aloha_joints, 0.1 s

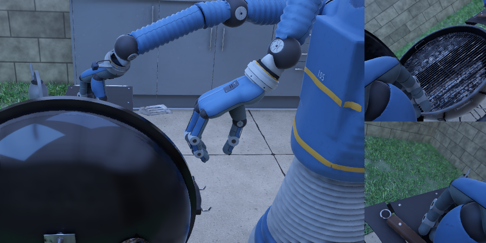R joints 98 -19 9 26 -47 -63 94, 955 -78 773, 8 6 -99, 58 -81 0, 37, tips 26 41 198, 37 104 200, 7 105 200, -22 106 194. L joints 154 -6 -22 129 -67 25 60, 584 384 888, 0 0 -100, -100 0 0, 43, tips 26 -40 198, 37 -110 200, 7 -110 199, -22 -110 194. Torso joints 124. Camera 805 1404 1469, -11 -89 -44, -99 10 5
[2.690, -0.109, -0.392, 2.256, -1.170, 0.433, 1.046, 0.28, 0.026, -0.040, 0.198, 0.037, -0.110, 0.200, 0.007, -0.110, 0.199, -0.022, -0.110, 0.194, 1.719, -0.324, 0.165, 0.452, -0.812, -1.095, 1.643, 0.24, 0.026, 0.041, 0.198, 0.037, 0.104, 0.200, 0.007, 0.105, 0.200, -0.022, 0.106, 0.194, 0.124]

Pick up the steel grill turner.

[2.690, -0.109, -0.392, 2.256, -1.170, 0.433, 1.046, 0.28, 0.026, -0.040, 0.198, 0.038, -0.109, 0.199, 0.007, -0.110, 0.199, -0.022, -0.110, 0.194, 1.700, -0.325, 0.160, 0.433, -0.814, -1.095, 1.642, 0.18, 0.026, 0.047, 0.198, 0.037, 0.099, 0.200, 0.007, 0.100, 0.200, -0.022, 0.101, 0.194, 0.124]
